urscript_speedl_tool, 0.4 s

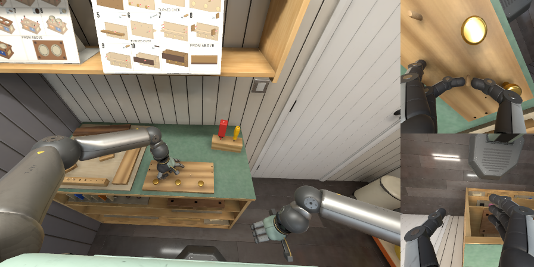R 284 741 112, -1 100 -1, -99 -1 -10, 84, tips 0 -52 145, 23 49 146, 0 50 147, -23 50 147. L -174 752 390, 3 100 2, -68 4 -73, 9, tips 0 16 129, 23 -82 143, 0 -11 130, -23 -92 138. Base. Head 2 47. Camera 1640, 0 73 68, 100 0 0

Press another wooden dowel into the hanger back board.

speedl(in_tool([0.000, 0.000, 0.000, 0.00, 0.00, 0.00]), a=5) # right
rq_move(85) # right
set_thumb([0.000, 0.000, 0.000]) # right
set_index([0.000, 0.000, 0.000]) # right
set_middle([0.000, 0.000, 0.000]) # right
set_ring([0.000, 0.000, 0.000]) # right
speedl(in_tool([0.001, -0.001, -0.013, 0.00, 0.00, 0.00]), a=5) # left
rq_move(226) # left
set_thumb([0.000, -0.004, 0.000]) # left
set_index([0.000, -0.036, -0.022]) # left
set_middle([0.000, -0.004, 0.000]) # left
set_ring([0.000, -0.019, -0.015]) # left
set_base([0.000, 0.000, 0.000])
set_head([0.00, 0.00])
